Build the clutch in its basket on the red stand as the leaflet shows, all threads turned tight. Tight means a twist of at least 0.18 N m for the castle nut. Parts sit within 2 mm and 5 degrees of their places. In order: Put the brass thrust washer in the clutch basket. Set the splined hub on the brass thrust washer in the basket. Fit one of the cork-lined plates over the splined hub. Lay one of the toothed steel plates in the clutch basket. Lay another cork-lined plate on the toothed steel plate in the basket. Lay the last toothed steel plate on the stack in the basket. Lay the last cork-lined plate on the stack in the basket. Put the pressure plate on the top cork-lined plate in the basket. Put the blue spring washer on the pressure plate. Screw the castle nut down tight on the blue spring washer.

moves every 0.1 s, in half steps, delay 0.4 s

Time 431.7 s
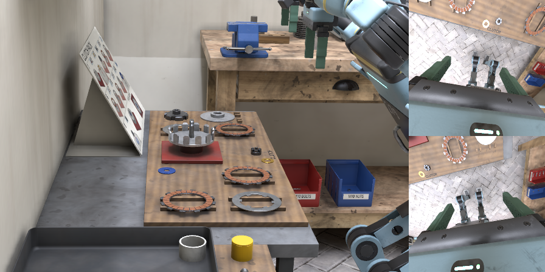C518 R559574726500600500493500600110e576551794 L564581647499600500493500600110e591554580

hold
B505502500
B517507500
B532513500
B543517500
B546518500
B542517500
B530512500
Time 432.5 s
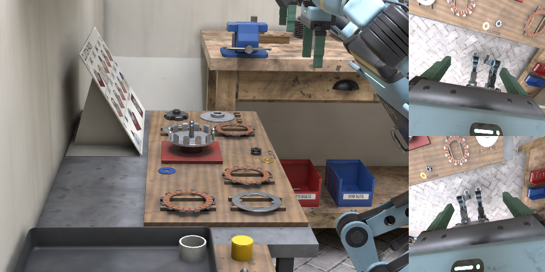C518 R555574724499600500493500600110e573551793 L561581645499600500493500600110e588554578

B514506500
hold
hold
hold
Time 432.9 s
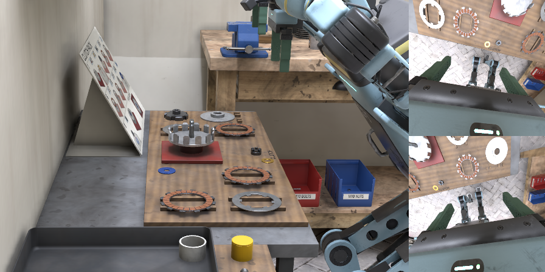C518 R535574715500600500493500600110e555551784 L541581636500600500493500600110e570554570

hold
hold
hold
hold
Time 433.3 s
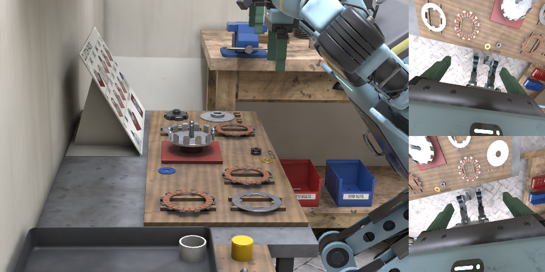C518 R535574714500600500493500600110e551551782 L540581636499600500493500600110e567554568

hold
R487512506500500500460 L499516506500500500460
R471524516500498500460 L500534512500500500460
R452540525500498500460 L501558520498500498460
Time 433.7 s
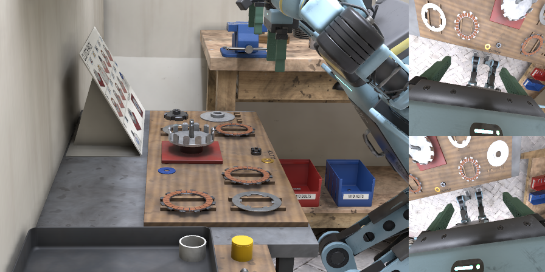C518 R534574714500600500493500600110e551551782 L540581635499600500493500600110e567554568

R437552531500498500460 L502576527500500498460
R428560536500496500463e491538521 L502586531500500500461
R426562538500496500500 L502590531
R428560538500496500500 L504592529e476526511
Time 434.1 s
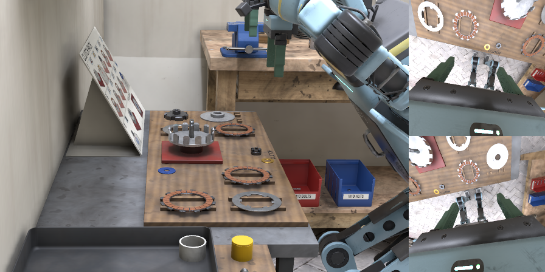C518 R530578716500600500492500600079e551553783 L540586637499600500493500600089e566555568

R428560538500496500500 L502592527e476528513
R426562538500496500500 L502594527e472536514
R428562538 L501592522e472540514
R430566536502496502500 L501592518e476536511
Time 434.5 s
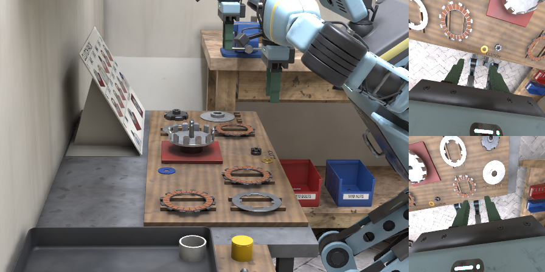C518 R515590724501600500490500599034e548562788 L540605644500600499493501600049e560561570

R432568535 L502584514
R437574531500496502500 L501566508
R441576530500496500500 L499544504
R450580525500496500500 L500524500
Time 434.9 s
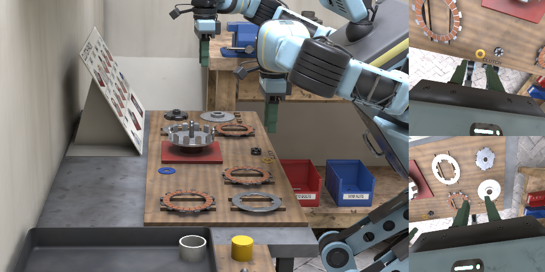C518 R498604732501600500487500599034e545570789 L540626649500600500493500600042e554568573

R461580519
R476568513500498502500
R489548506
R498524502
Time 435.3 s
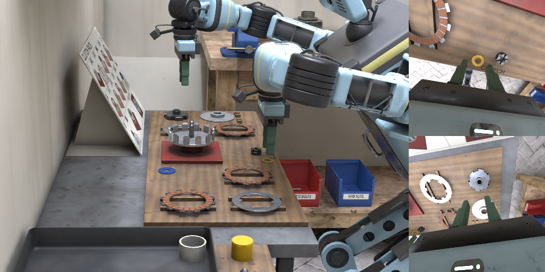C518 R485620738501600500484500599034e542578788 L541639651500600500493500600042e551575575

hold
R500500500
hold
R500502500 L500502502
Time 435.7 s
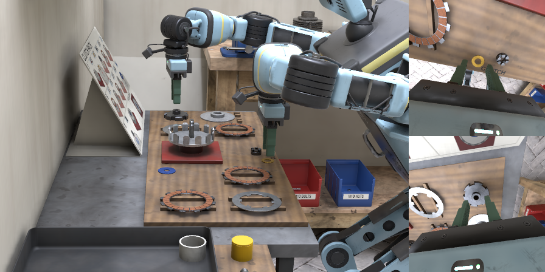C518 R480633741500600500483500598034e541585788 L541639651500600500493500600042e551576574

R502516498 L499514504
R505532497e500506502 L497526504
R502538498 L497530504
R500532498 L500526502
R500518500 L502514500
R500506500 L500504500
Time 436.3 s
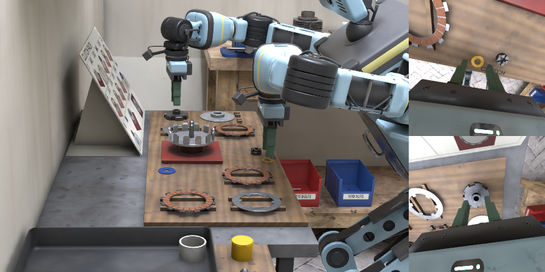C518 R480635740500600500483500599034e541586788 L540640651500600500493500600042e550576575

hold
R500500500500500500478 L500502500500502500478
hold
hold
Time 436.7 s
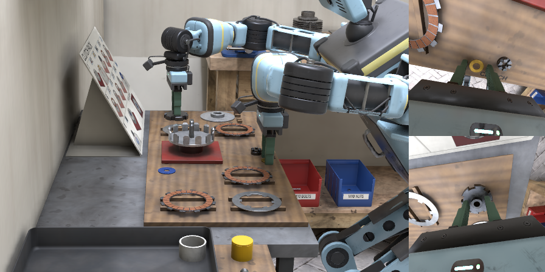C518 R481642740500600500483500599034e541588789 L540645651500600500493500600042e549579575

R500500500
hold
hold
L500482498
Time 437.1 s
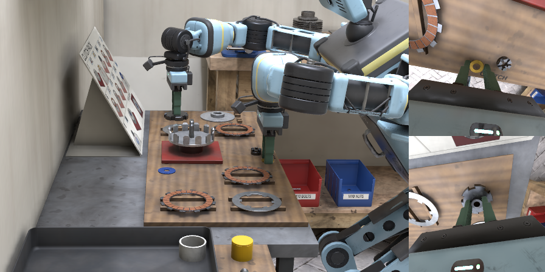C518 R481642740500600500483500599023e541588789 L540645652499600500494500600029e549579575

L498458498
L494426501e512458500
L487406504e514448504
L467402507e508454513
L442414512e501462522
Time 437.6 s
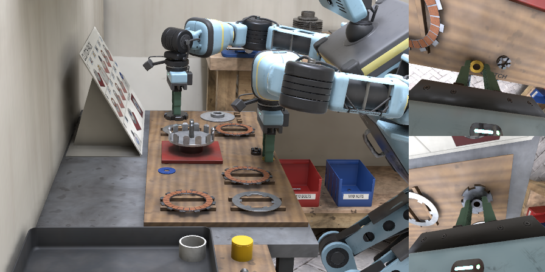C518 R481642740500600500483500599023e541588789 L540642651499600500494500600029e549579575

L417442516
L400468518
L392486520
L392498520
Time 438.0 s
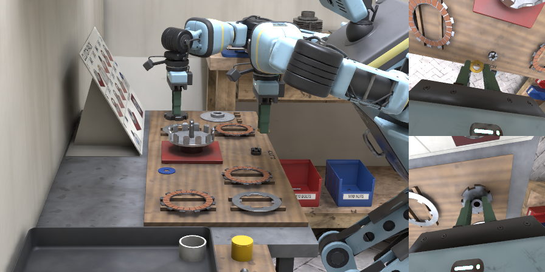C518 R481642740500600500483500599023e541588789 L535623652500600500494500600029e552569576

L390504520e473510561
L396508519e477510561
L421514515e483512548
L448520509
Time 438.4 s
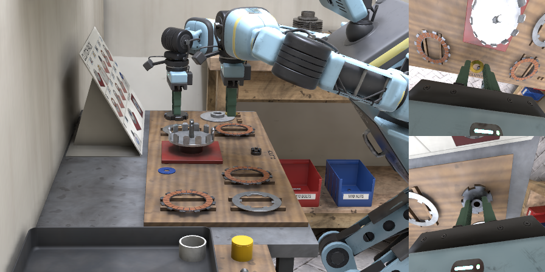C518 R481642740500600500483500599023e541588789 L514616656501600500494500600029e548568585

L473514504
hold
hold
hold
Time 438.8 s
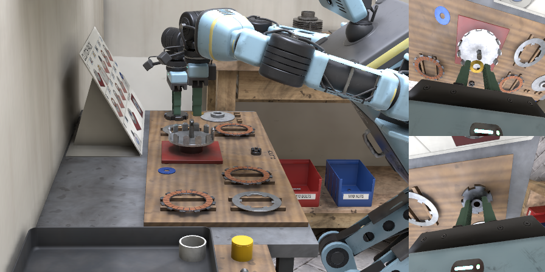C518 R481642740500600500483500599023e541588789 L494618659500600500494500600029e542570598

L500514500
L500526500
L500534500502500500500
L500534500
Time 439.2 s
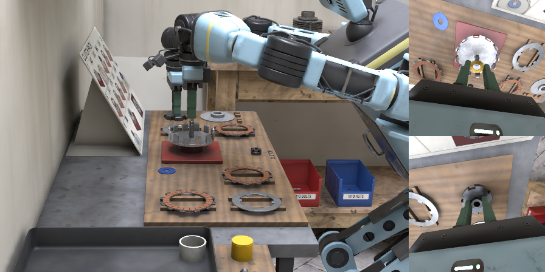C518 R481642740500600500483500599023e541588789 L492620660500600500494500600029e541571600

L500534500
L500534500
L500534500
L500530500
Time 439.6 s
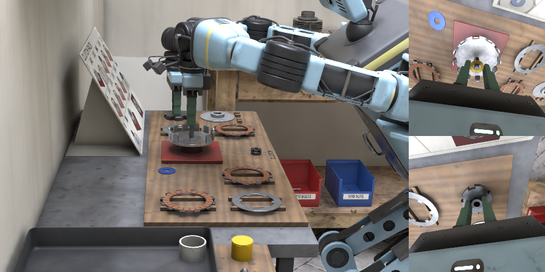C518 R481642740500600500483500599023e541588789 L492625660500600500494500600029e541574599

L500516500
L500506500500500500513
hold
hold
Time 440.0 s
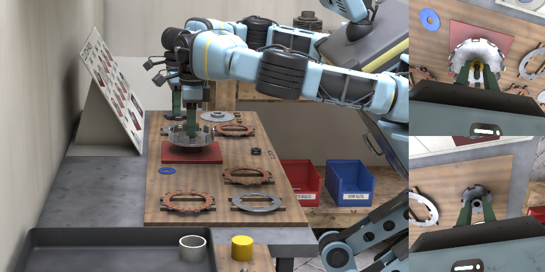C518 R481642740500600500483500599023e541588789 L492632660499600500494499600029e540578598

hold
hold
hold
R500480500 L500482498e504486501
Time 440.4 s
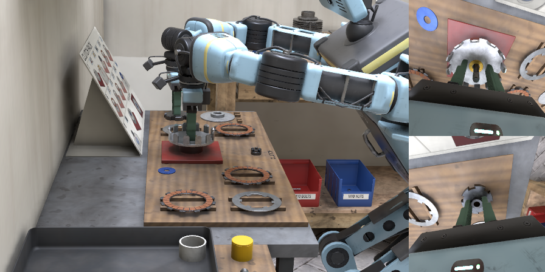C518 R481642740500600500483500599023e541588789 L492634660499600501494499600041e540579598

R500456498500502500500 L501462496e506474501
R501424494500504500500 L503438494e508468499
R502404486500506500500 L508430485500500500503e511466492
R503400466500506502500 L518442458e520472460
R508414443500506500500 L531462430500502500500e526484433
R512438419500508500500 L539482411500504500500e535492414
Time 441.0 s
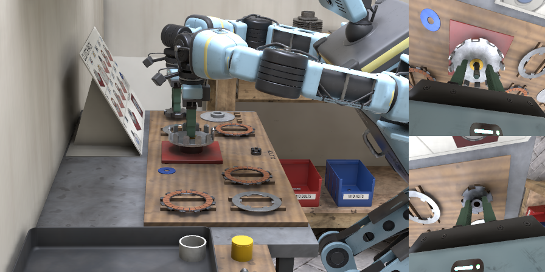C518 R481638740500600500483500599023e541587789 L492630660499600500494499600042e540576598

R512464403500508500500 L544494405500504500500e542502407
R513484397500506500500 L544498405500504500500e548504410
R513494395500508500500 L544500405500504498500e551508416
R516498393500508500500 L545500403500504498500e556510419
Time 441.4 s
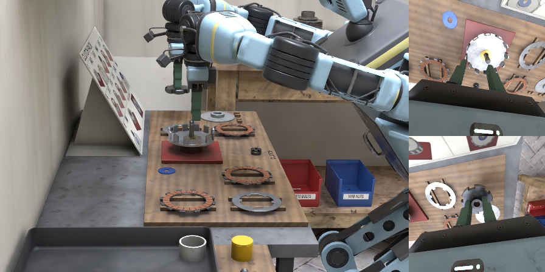C518 R482618733500600500488500599023e539578783 L496618651499600500495500600045e544571590

R516498393500506500500 L545502403e562514422
R516498391500506500500 L543500403500504500500e565514429
R516498393500508502500 L542500405
R514498393498508502500 L545504403498504500500
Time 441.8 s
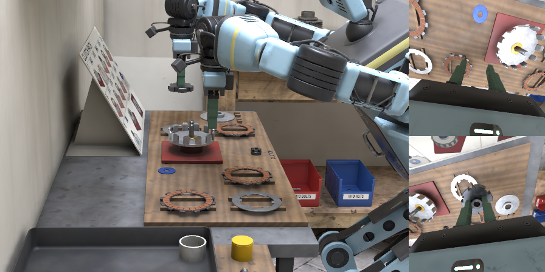C518 R485613711500600500494500600023e534574769 L506617631499600501498499600045e555571570

R513498395498506500500 L544512405498504500500
R515500395500506500500 L542526407500504498500
R514504403500506500500 L539540415500504498500
R511510425500504500500 L533560430500504500500e566530465
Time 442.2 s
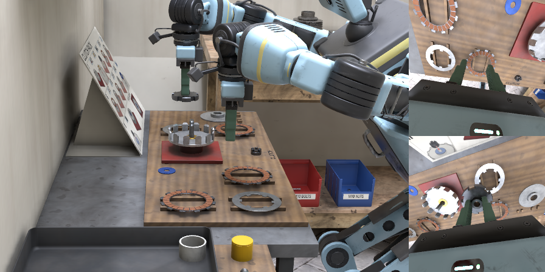C518 R489613688500600500499500600023e531572751 L516617609499600501500499600045e570575554

R507516453 L523572451500504500500
R503510480 L512566473
R501502496 L505550491
L500526498
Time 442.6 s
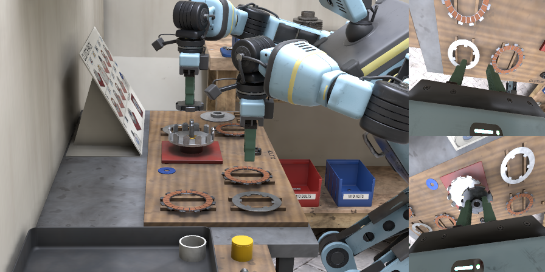C518 R492614665500600500504500600023e532573730 L525622589500600501503499600045e586582543

L500508500
R500498500
hold
R500500500
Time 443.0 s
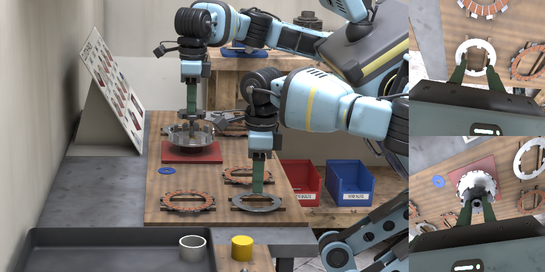C518 R493616659500600500505500600023e533574724 L528636582500600501505499600045e593587539

R502508500
R504518501
R502522500
R500524500
R500524500
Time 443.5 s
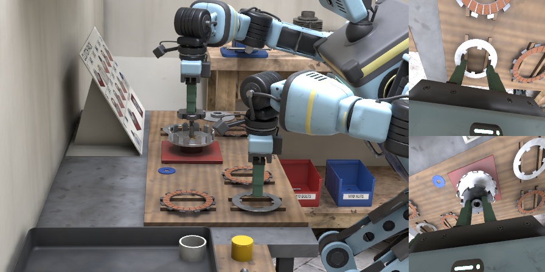C518 R493616659500600500505500600023e533574724 L528637582500600501505499600045e593588539

R500522500
R500522500
R500524500
R500522500
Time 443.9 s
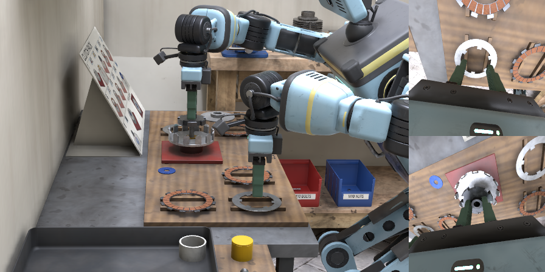C518 R494621659500600500505500600023e532576725 L528637582500600501505499600045e593588539

R502520500
R502512500
R500504500500500500511
hold
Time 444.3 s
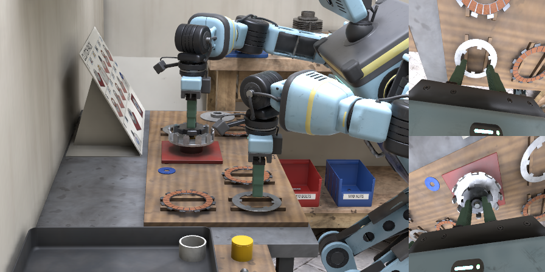C518 R494627659500600500505500600023e531579726 L528637582500600501505499600045e593588539

hold
hold
hold
hold
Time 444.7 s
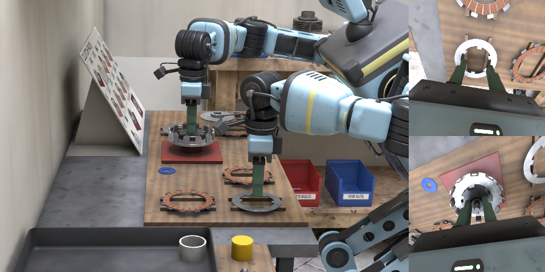C518 R494630659500600500505500600032e531581727 L528637582500600501505499600045e593588539

R500482500
R502462502500500500512
R510448514500498500500
R520446531e502462539
R534460558500496500500
R549478578500494500500
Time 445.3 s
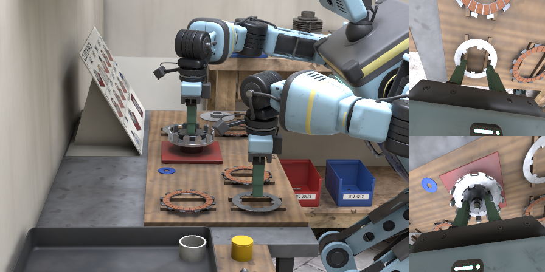C518 R494628659500600500505500600034e531580726 L528637582500600501505499600045e593588539

R556492589500492500500
R558498589500492498500
R558504589500494498500
R556510587500494498500
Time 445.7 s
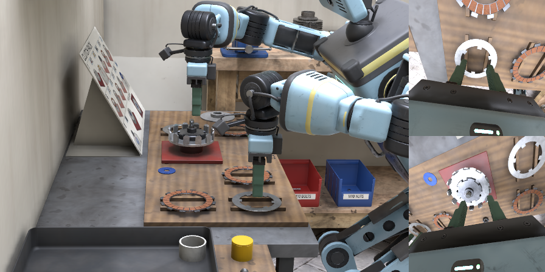C518 R498618666500600500503500600046e531573735 L528637582500600501505499600045e593588539

R554524587500492498500e523512594
R553540583500492498500e527518593
R543560565500492498500
R531574547500494500500
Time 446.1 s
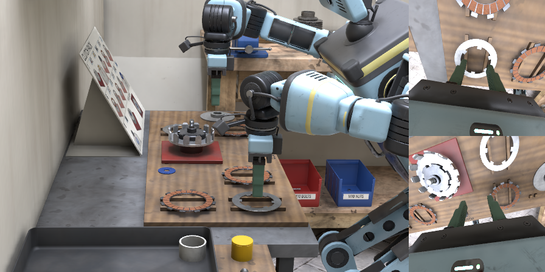C518 R508617683500600500498500600046e532573759 L528637582500600501505499600045e593588539

R516568527
R506548511
R502528502
R500510500
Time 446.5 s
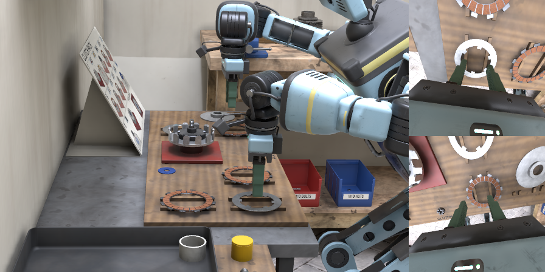C518 R520625702500600499492501600046e537577778 L528637582499600501505499600045e593587539

hold
hold
R502512500 L500512498
R502526500 L499526496
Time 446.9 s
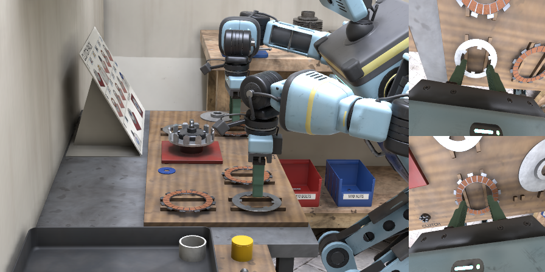C518 R523636706500600499491501600046e538583782 L528637582500600501505499600045e593587539

R502532502 L499530496498502500500
R500526502 L498524498
R500516500 L502514502
R500506498500498500514 L500506500500500500513
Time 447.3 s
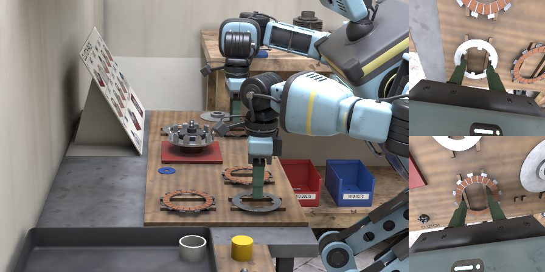C518 R523638706500600499491501600046e538584782 L528639582500600501505499600045e593588539

hold
R500500500500500500500 L500502498
hold
hold
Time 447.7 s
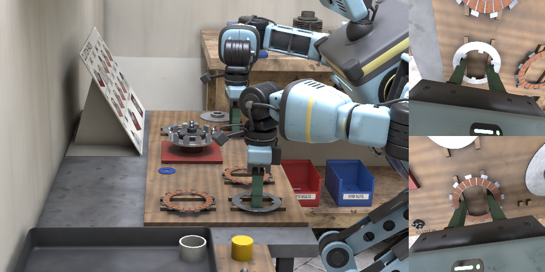C518 R523643706500600499491501600046e537587782 L528643582500600500506500600045e593589539

hold
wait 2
R500480498e501482496
R500458498
R495430493500502500500
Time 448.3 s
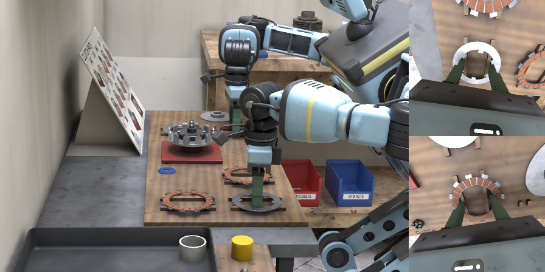C518 R523643706500600499490501600055e537587782 L528643582500600500506500600053e593589539

R488412484
R477412464500502498500
R465424446500504498500
R454450429500504500500e477468420
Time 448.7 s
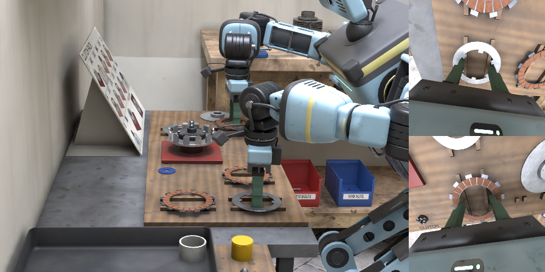C518 R523637706500600499490501600055e538584782 L528643582500600500506500600053e593589539

R448472415e477478410
R444490411500502500500e478490402
R442498411500504500500e483498398
R440502410500504502500e487502393
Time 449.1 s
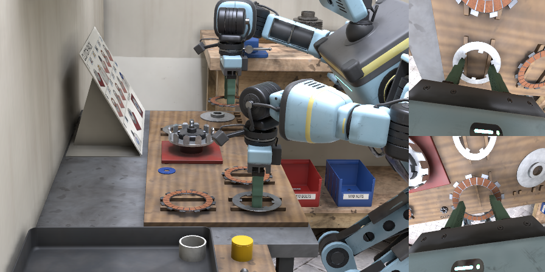C518 R517619697501600499493501600055e536576774 L528643582500600500506500600053e593589539

R442506411500504502500e496504392
R445520417
R452532428500502502500
R467542451
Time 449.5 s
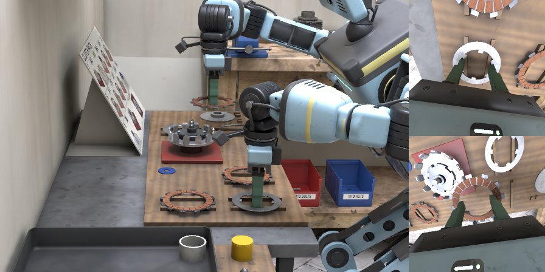C518 R507617680501600500495500600055e531572753 L528643582500600500506500600053e593589539

R481542475
R491528493
hold
hold
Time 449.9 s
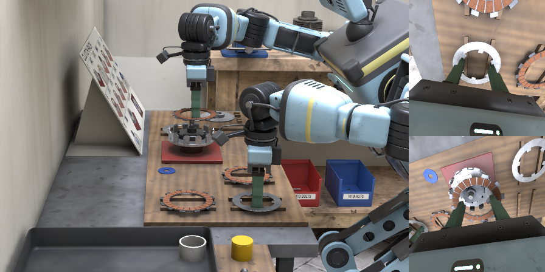C518 R496620662501600500497500600055e531575730 L528643582500600500506500600053e593589539

hold
R500508500
R500516500502502500500
R500520500
R500518500500500502500
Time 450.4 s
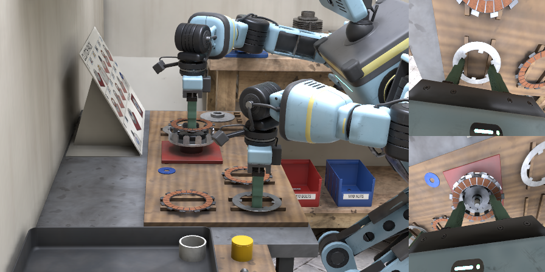C518 R494626659501600499497501600055e531578726 L528643582500600500506500600053e593589539

R500512500
hold
R500502500
R500500500500500500490
